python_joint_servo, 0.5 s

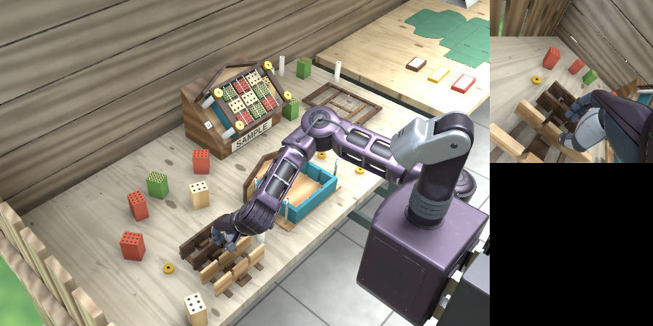R joints 95 -2 -111 102 -125 80 -67, 452 129 95, -1 0 -100, 100 0 -1, 26, tips 12 21 104, 20 59 105, 5 60 105, -8 33 55, -18 33 50. Torso joints 662. Base. Camera -123 634 1076, 52 -52 -67, -71 -70 0
arm.servo_j([1.661, -0.030, -1.938, 1.774, -2.189, 1.392, -1.178])
arm.gripper.move(0.026)
arm.move_thumb(0.012, 0.021, 0.104)
arm.move_index(0.020, 0.059, 0.105)
arm.move_middle(0.005, 0.060, 0.105)
arm.move_ring(-0.008, 0.033, 0.055)
arm.move_little(-0.018, 0.033, 0.050)
torso.move(0.662)
base.move(0.000, 0.000, 0.000)

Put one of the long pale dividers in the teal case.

arm.servo_j([1.623, -0.030, -1.950, 1.763, -2.232, 1.390, -1.170])
arm.gripper.move(0.028)
arm.move_thumb(0.013, 0.022, 0.105)
arm.move_index(0.020, 0.058, 0.105)
arm.move_middle(0.005, 0.058, 0.105)
arm.move_ring(-0.008, 0.034, 0.055)
torso.move(0.664)
